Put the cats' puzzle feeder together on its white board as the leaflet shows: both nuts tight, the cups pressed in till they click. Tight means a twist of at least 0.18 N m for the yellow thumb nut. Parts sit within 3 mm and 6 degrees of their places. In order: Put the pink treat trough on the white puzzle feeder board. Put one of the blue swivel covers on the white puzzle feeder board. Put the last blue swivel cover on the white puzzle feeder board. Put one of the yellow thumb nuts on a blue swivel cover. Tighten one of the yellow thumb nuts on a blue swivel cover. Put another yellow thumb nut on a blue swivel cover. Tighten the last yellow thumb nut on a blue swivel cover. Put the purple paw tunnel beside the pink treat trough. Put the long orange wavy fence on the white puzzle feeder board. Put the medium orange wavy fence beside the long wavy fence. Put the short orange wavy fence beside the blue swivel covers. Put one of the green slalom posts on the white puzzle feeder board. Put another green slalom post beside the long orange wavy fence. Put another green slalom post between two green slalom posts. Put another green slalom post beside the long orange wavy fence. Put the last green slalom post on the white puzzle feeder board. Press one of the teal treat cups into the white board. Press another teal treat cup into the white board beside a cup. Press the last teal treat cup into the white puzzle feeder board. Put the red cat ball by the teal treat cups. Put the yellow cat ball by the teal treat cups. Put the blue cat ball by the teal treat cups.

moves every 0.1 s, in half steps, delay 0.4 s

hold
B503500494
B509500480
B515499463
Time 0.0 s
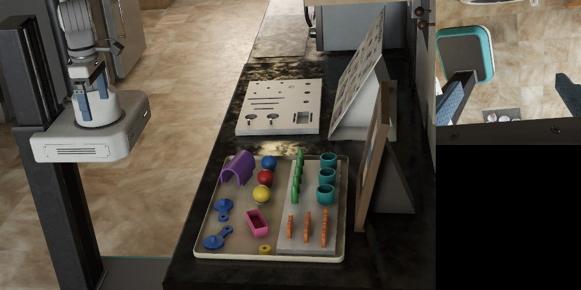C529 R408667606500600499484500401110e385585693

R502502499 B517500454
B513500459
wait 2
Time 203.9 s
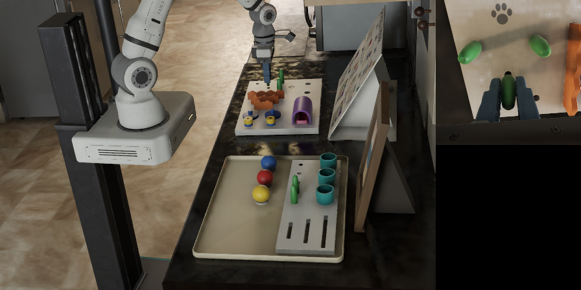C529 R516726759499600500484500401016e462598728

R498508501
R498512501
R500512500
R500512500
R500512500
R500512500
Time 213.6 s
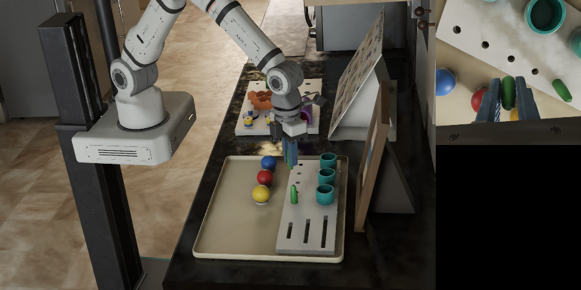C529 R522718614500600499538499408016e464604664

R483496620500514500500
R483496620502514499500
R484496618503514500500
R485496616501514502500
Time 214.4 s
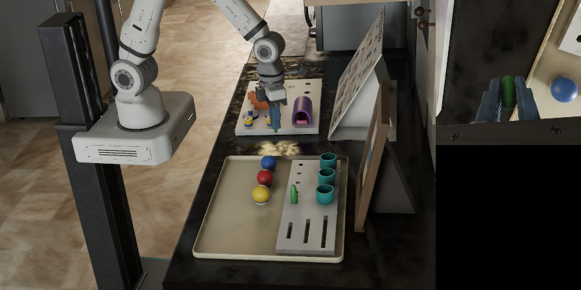C529 R516717660500600499520499402016e455593685

R485498619501514502500
R485496619502514499500
R485496619502514499500
R486496621503514500500
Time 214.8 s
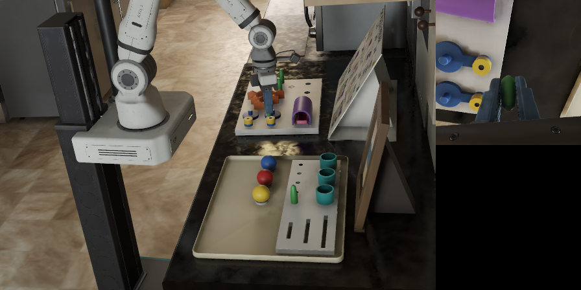C529 R513716684500600499510499401016e450589696

R488496620503514500500
R488496620503514500500
R488498620500514500500
R486500621500514500500
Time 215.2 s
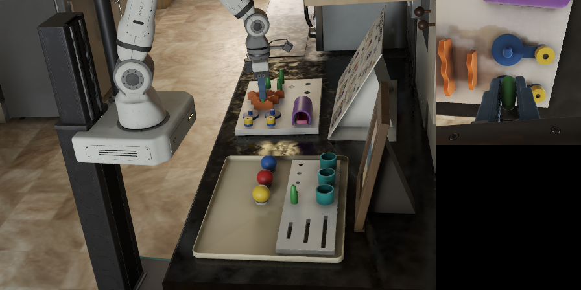C529 R510715708500600499500499400016e447588704

R486516608503510500500
R491540587503506500500
R495554556
R499550528
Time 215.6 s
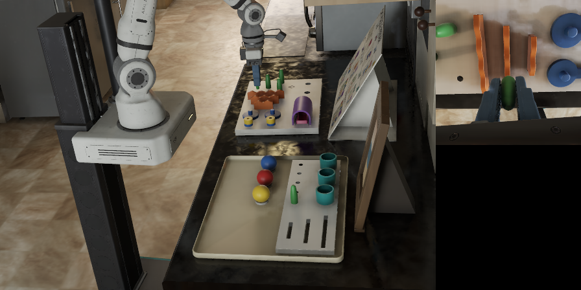C529 R507715732500600499490499401016e446588712

R500532507
R500514500
hold
hold
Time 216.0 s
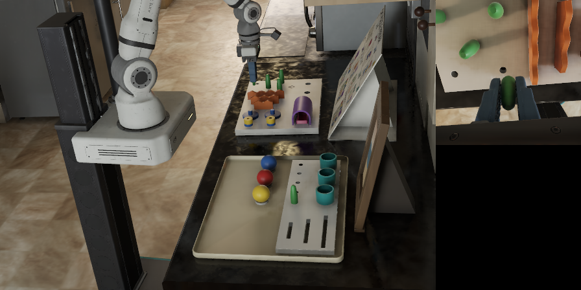C529 R504723751500600499485499401016e453593723

hold
hold
R500504500
R499510498
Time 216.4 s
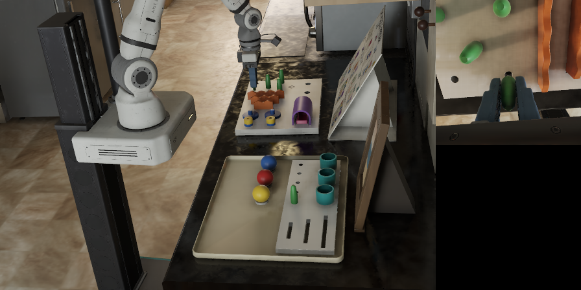C529 R504726751500600500485500401016e455593723

R499514498
R502512499
R500512500
R500512500
R500512500
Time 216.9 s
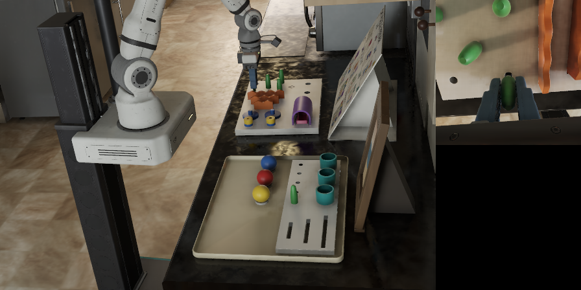C529 R504727751500600500485500401016e455594724

R500512500
R500512500
hold
hold
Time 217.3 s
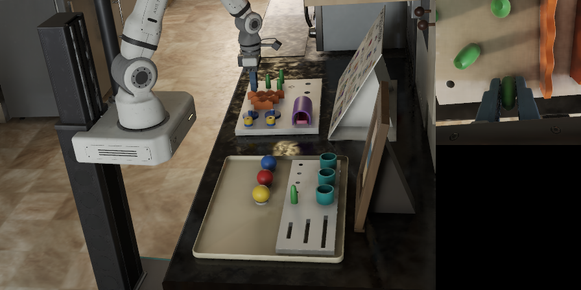C529 R504729751500600500485500401016e457595725

R500502500500502500515
R500502500500502500514
R500502500500500500500
hold
hold
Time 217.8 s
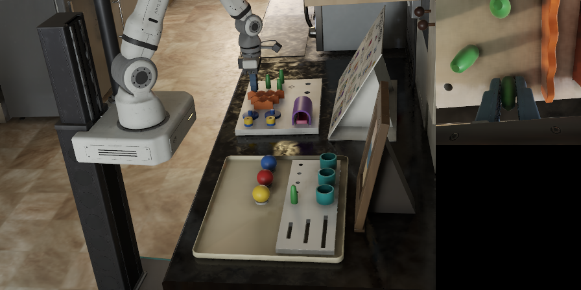C529 R504731751500600500485500401016e458596725

R500488500
R500472500
R500444500
R500420497
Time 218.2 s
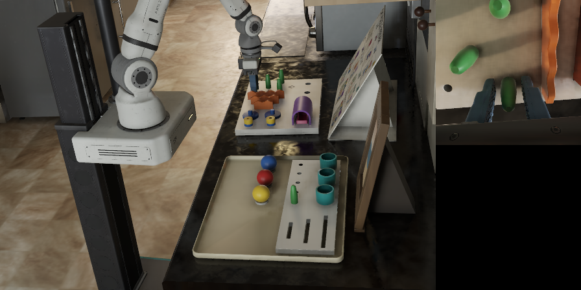C529 R504731751500600500484500401030e459596725

R502404486
R505404466
R507428437
R510458410
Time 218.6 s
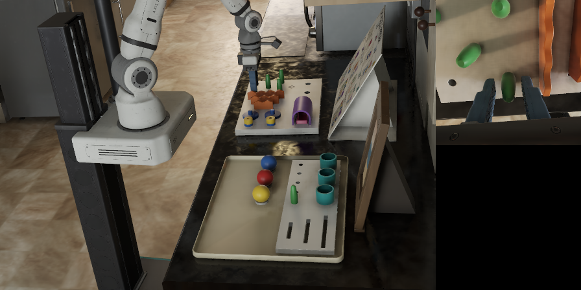C529 R504724751500600500484500401030e452592721

R512486393
R513498388
R512504386
R512504386
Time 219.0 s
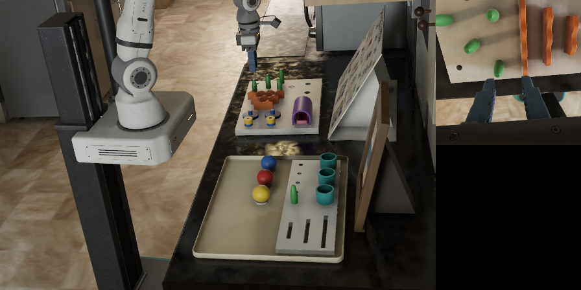C529 R505708744501600500484500401030e442588714

R513506385
R513506385
R512506383
R512506383
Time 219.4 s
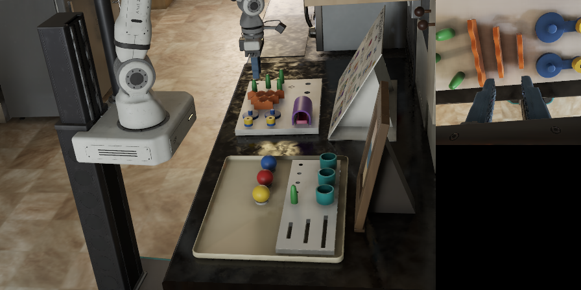C529 R508706719500600501484501401030e439586705

R513506385498502501500
R513506385
R513506385
R512504383
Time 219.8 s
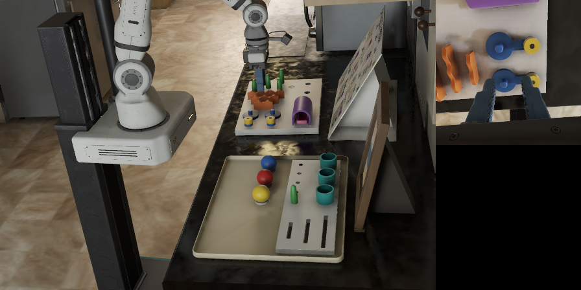C529 R510707699500600501484501401030e441586701

R515506384
R515506384499500498500
R513506385
R512506383
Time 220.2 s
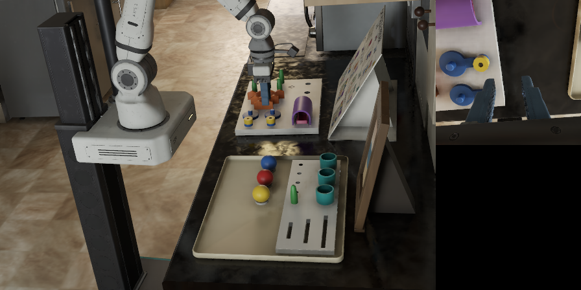C529 R512708676500600501483501401030e445588694

R512506383
R515506384497502500500
R513506385
R513506385
